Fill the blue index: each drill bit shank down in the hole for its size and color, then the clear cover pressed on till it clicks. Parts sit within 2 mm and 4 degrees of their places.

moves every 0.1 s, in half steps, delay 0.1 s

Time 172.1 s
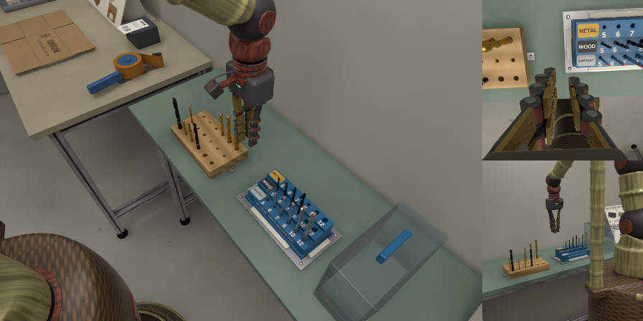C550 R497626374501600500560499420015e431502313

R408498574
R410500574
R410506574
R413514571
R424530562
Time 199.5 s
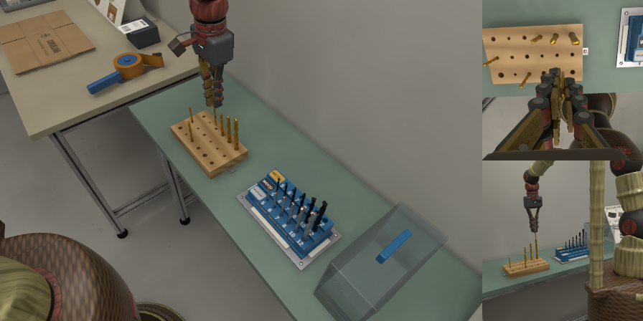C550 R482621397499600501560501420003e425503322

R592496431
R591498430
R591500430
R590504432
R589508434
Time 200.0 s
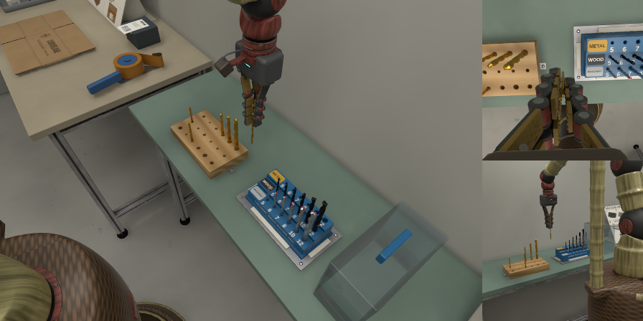C550 R506621380499600501560501420003e435505317

R582516438
R572526445
R546536463
R522542481
R504538493
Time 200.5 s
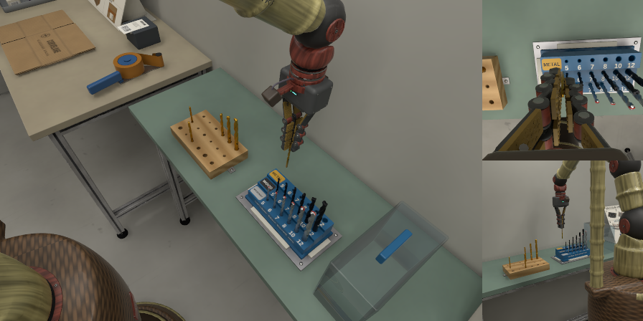C550 R525627366499600500560501420003e446510315

R499528498501500498500
R497512497
hold
hold
hold
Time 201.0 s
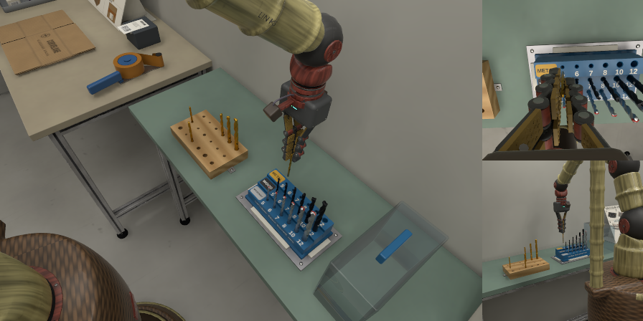C550 R526634365501600500560500420003e448512315

hold
hold
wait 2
R499508498
R499522498
R499532498
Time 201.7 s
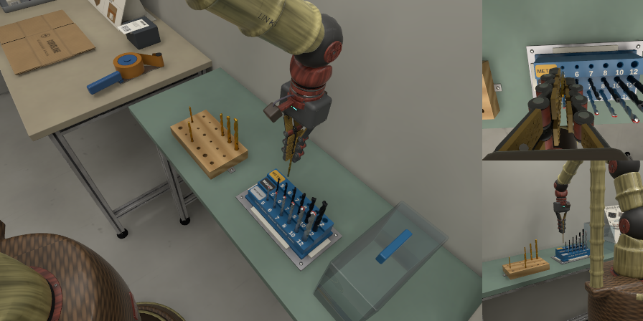C550 R526635365500600500560500420003e449512316

R499532498
R499528498
R497526495
R499526498
R499528498
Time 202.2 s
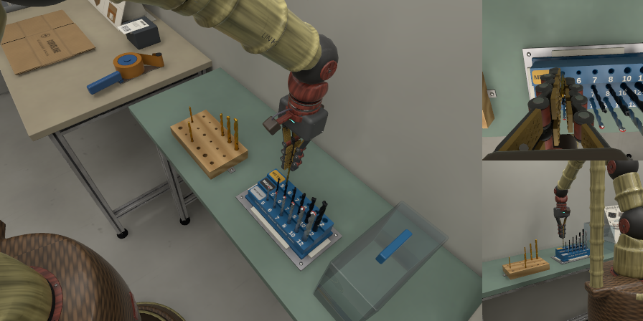C550 R526644365500600500560500420003e451515317

R499522498
R499514498
hold
hold
hold
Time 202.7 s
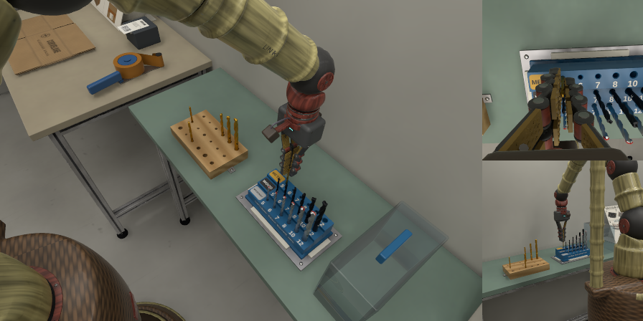C550 R526648365501600500560500420003e453518319

R499498496500500500510
R499498496500500500506
hold
R499496498
hold
hold
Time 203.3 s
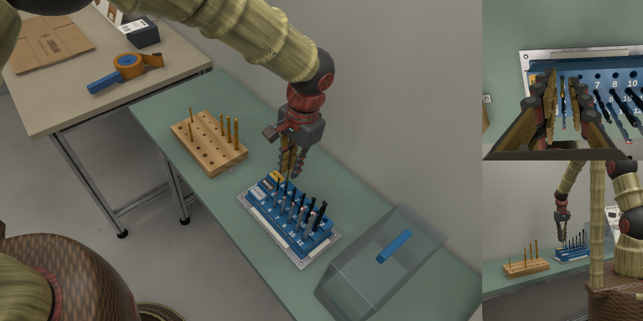C550 R526648365500600500560500420013e453518319

hold
hold
hold
R499484498
R499466498
R496442501
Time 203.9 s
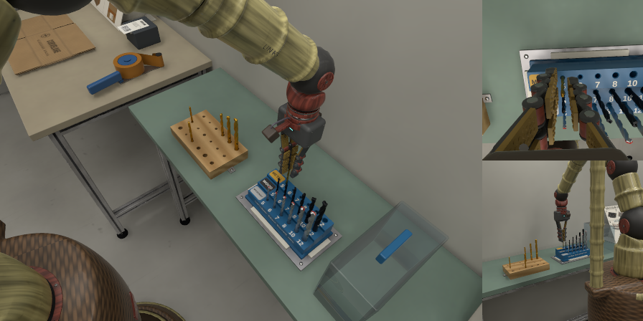C550 R526648365500600500560500420012e453518318

R490430506
R473434521
R456454539
R436474559
R426486570
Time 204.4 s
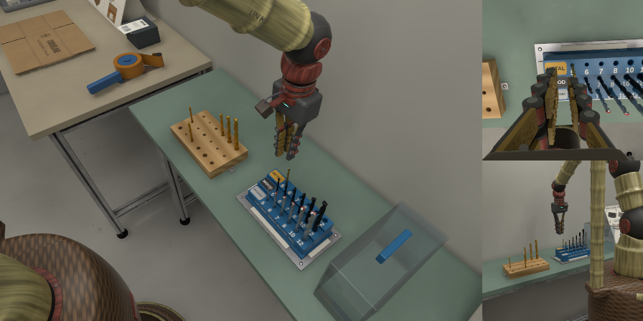C550 R521634370501600500560500420012e446511317

R419494575
R417494572
R417492572
R417492572
R419494575
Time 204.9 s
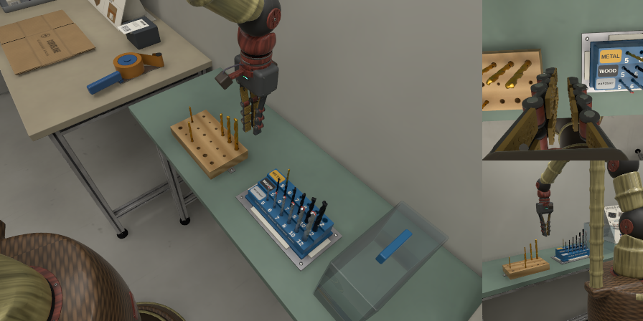C550 R501632389501600500560499420012e436509324

R419496575
R419498575
R417500574
R417504574
R419510573
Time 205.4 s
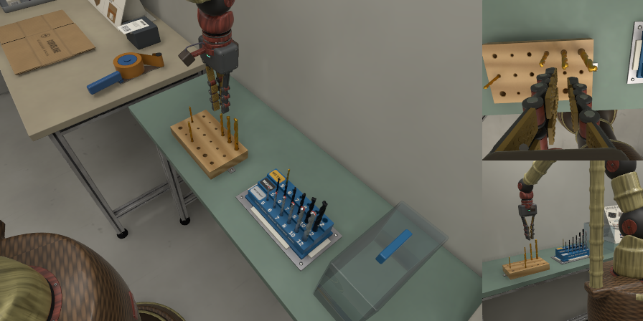C550 R480632409501600500560499420012e428511333

R422520571
R422530569
R433544560
R448558545
R468566524
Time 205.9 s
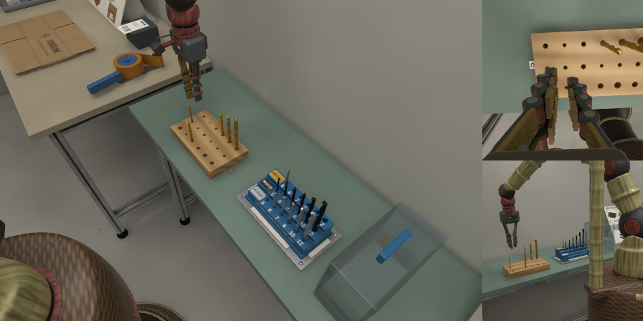C550 R461639427501600500560499420012e422516345

R487562509
R497548497
R499530496
R499510498
R499500498
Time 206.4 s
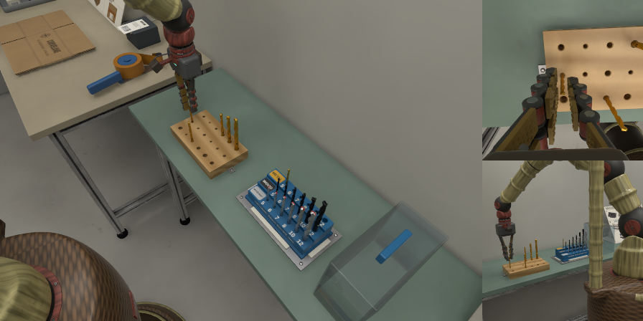C550 R457654431500600500560500420012e423523351

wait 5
R499496498500500500488
hold
hold
hold
hold
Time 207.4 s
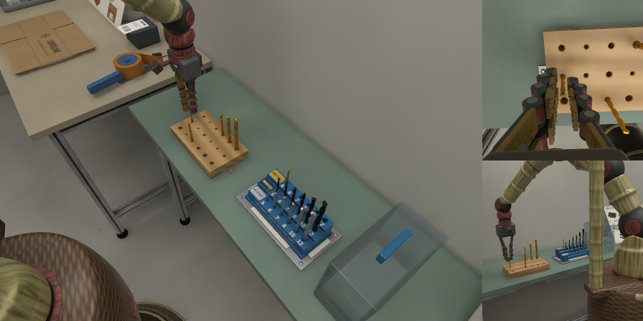C550 R457654431500600500560500420012e423524352

hold
hold
hold
hold
hold
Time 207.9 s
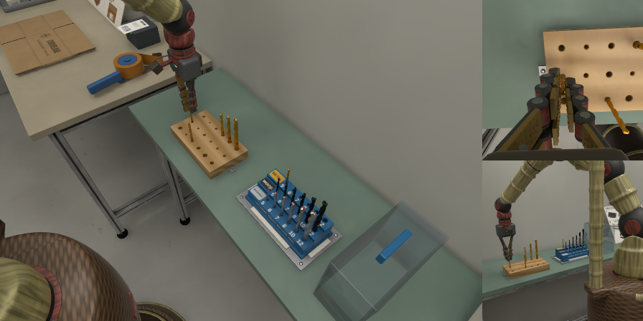C550 R457654431500600500560500420005e423524352

hold
hold
R499482498
R499464496
R501434496
R505412491
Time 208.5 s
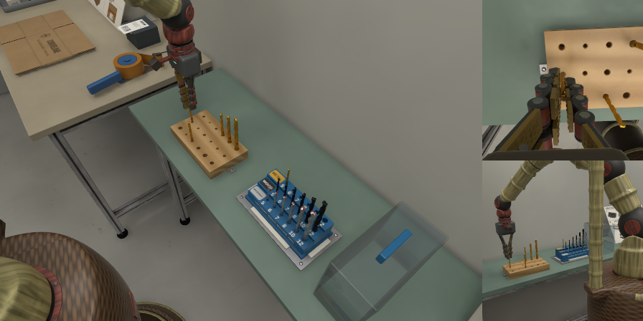C550 R457650431500600500560500420004e422522350

R516398482
R527398470
R543406458
R555418445
R564434435
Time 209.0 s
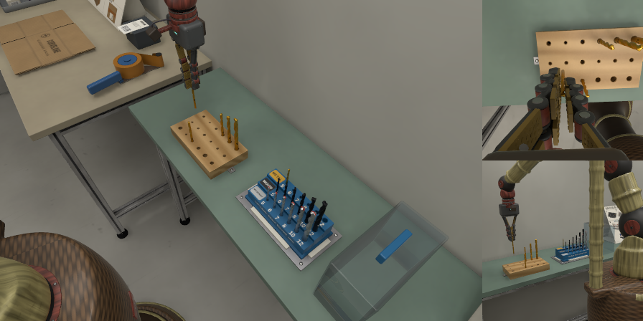C550 R463626425500600501560501420004e421512340

R570444430
R573456425
R576464424
R577472420
R577478420
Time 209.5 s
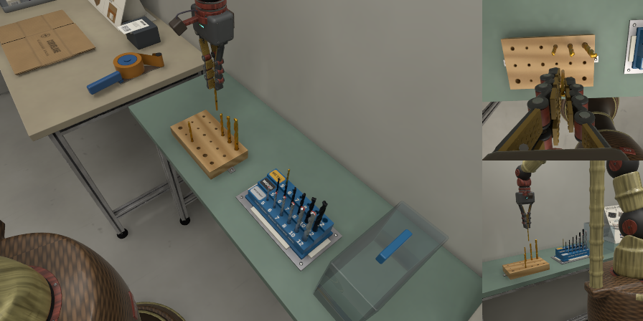C550 R482615407500600501560501420004e425505328

R577482420
R579484420
R579490419
R579494419
R579498420
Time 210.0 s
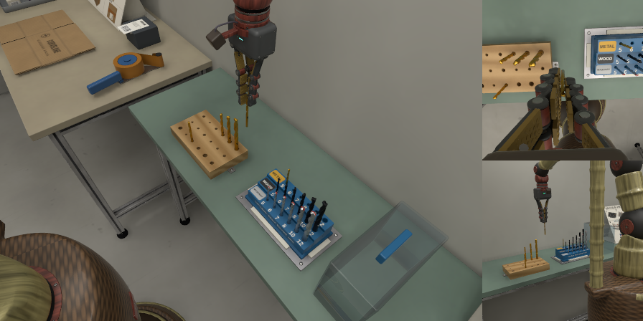C550 R502612387500600501560501420004e431503319

R579502420
R577510420
R574520421
R568538428
R559554438
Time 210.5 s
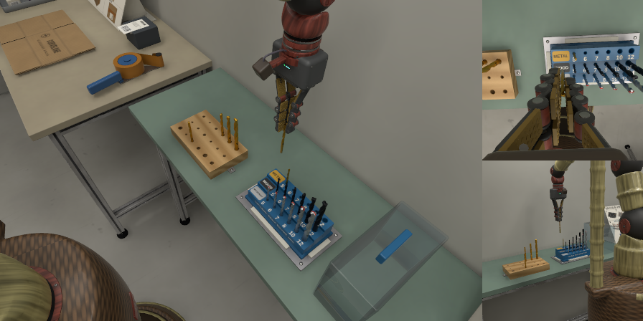C550 R522615367500600500560501420004e440505313

R539564457
R521560477
R505546489
R499528496
R497512497
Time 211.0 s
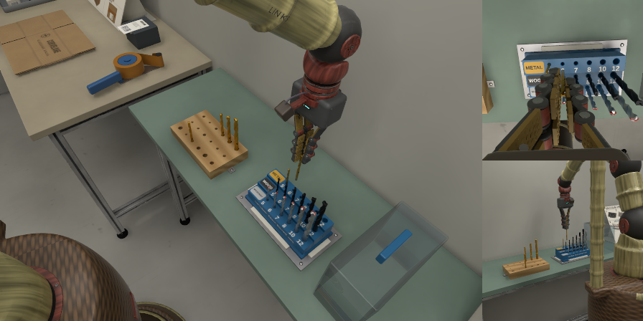C550 R530630360500600500560500420004e449511312

hold
hold
hold
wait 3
R499512498
R499526498
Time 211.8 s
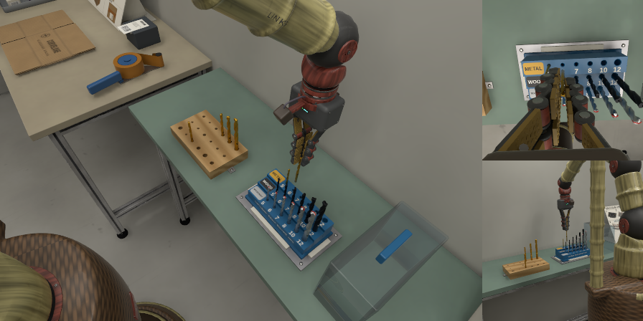C550 R530631360500600500560500420004e449511313

R499538498
R501536498
R499534498
R497528495
R497526495
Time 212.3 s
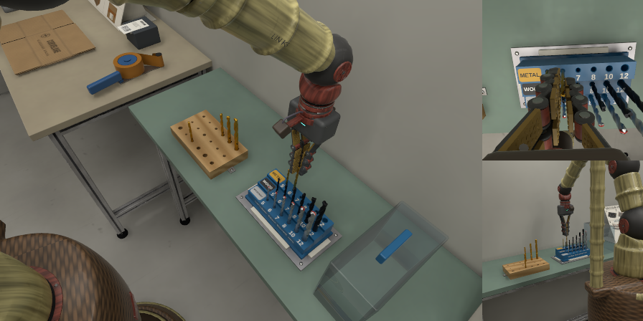C550 R530641360500600500560500420004e452515315

R499526498
R499522498
R499514498
R499504498
hold
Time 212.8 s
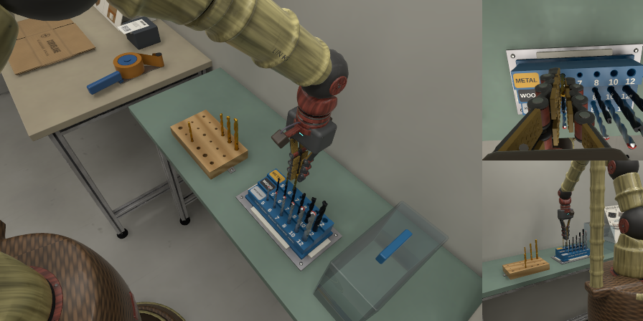C550 R530647360500600500560500420004e454518316

hold
R499498498500500500510
R499498498500500500507e512496508
Re512500508
hold
hold
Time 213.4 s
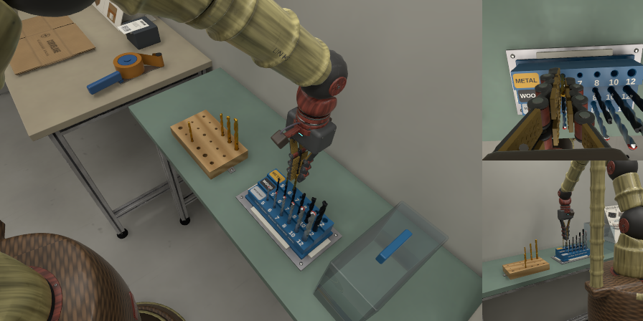C550 R530647360500600500560500420005e455517316

hold
hold
hold
hold
hold
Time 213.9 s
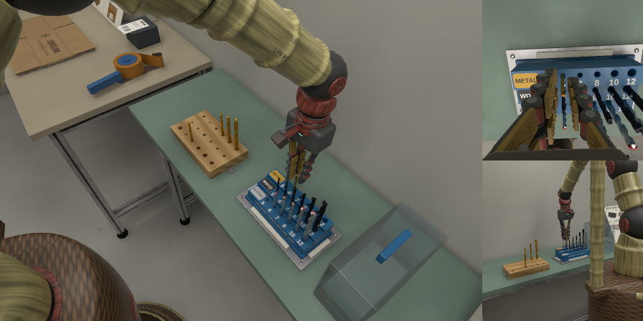C550 R530647360500600500560500420013e455517316

R499480498
R499464498
R499444498
R491436502
R472440517
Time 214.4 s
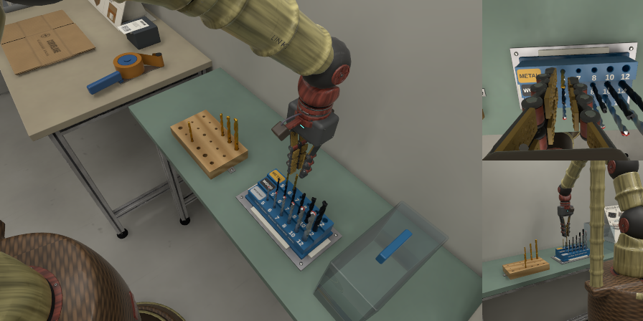C550 R530639360501600500560500420013e453514315

R449452533
R426468550
R412476560
R403488564
R403492564
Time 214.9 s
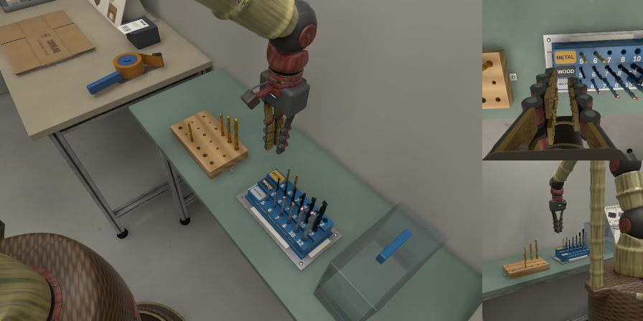C550 R513630372501600500560499420013e442508316

R403498564
R405500564
R403502564
R403502564
R403506564
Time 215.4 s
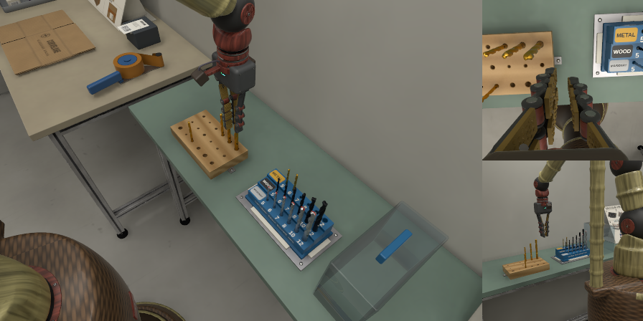C550 R489631389501600500560499420013e431505322

R405510563
R405516563
R408524561
R421534552
R439544541
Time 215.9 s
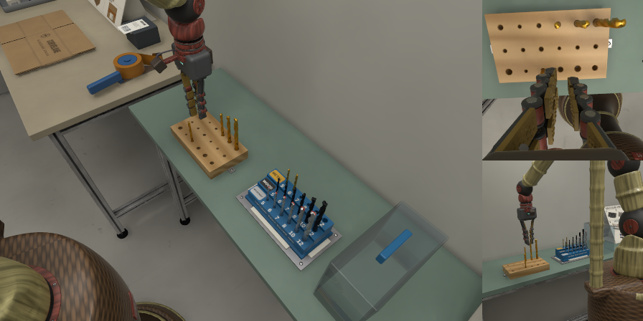C550 R465636406501600500560499420013e422506330

R465554521
R486558506
R497548497
R499530496
R499512498
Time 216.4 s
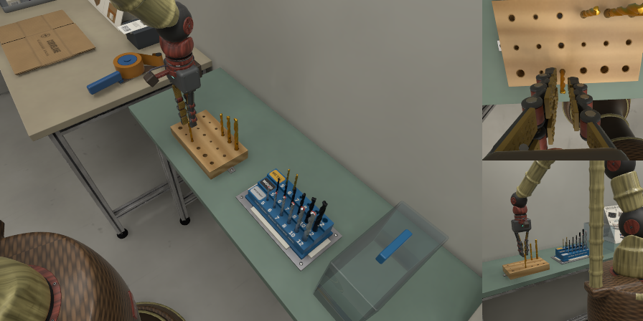C550 R459649410500600500560500420013e422512338

hold
hold
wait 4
R499496496500500500487
hold
hold
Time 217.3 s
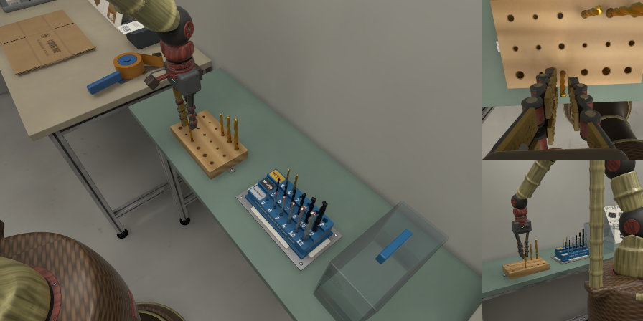C550 R459650410500600500560500420013e422513338

hold
hold
hold
hold
hold
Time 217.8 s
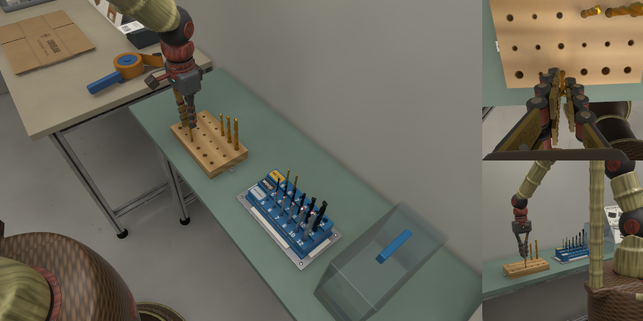C550 R459650410500600500560500420006e422513338

hold
hold
R499482498
R499466498
R499444498
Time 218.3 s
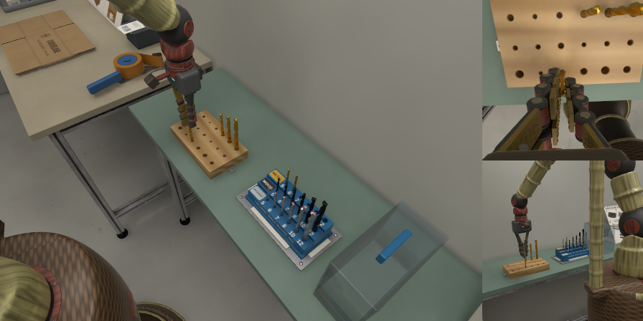C550 R459648410500600500560500420005e422512338

R502432494
R516430486
R535436472
R558446456
R574450444
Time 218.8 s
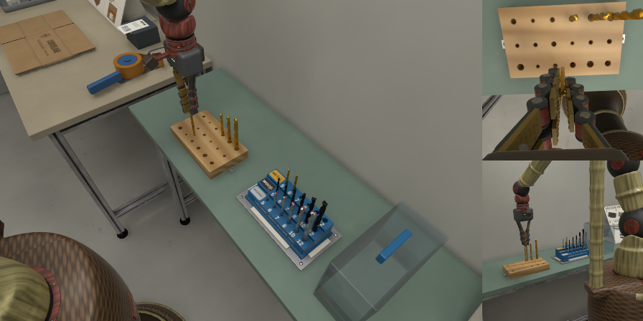C550 R463633407500600501560500420005e420506331

R581458434
R586460433
R586464433
R585466435
R586470433
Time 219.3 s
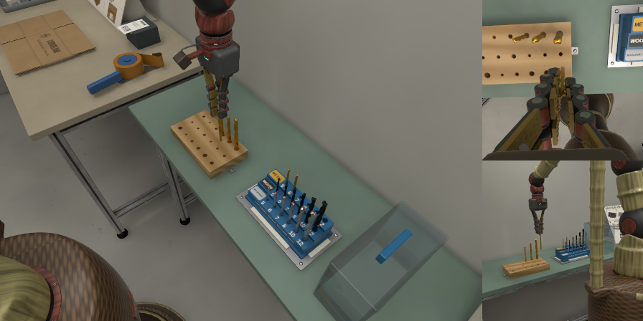C550 R485624391499600501560501420005e426502321

R588472431
R588474431
R588474433
R588478431
R588480431501500498500
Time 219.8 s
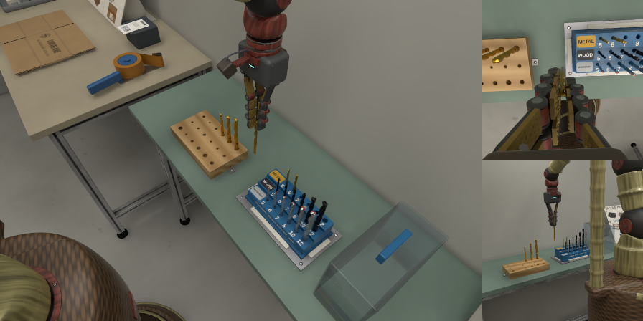C550 R507618374499600500560501420005e433502314

R588486431
R586492431
R580502437
R567514446
R543530464
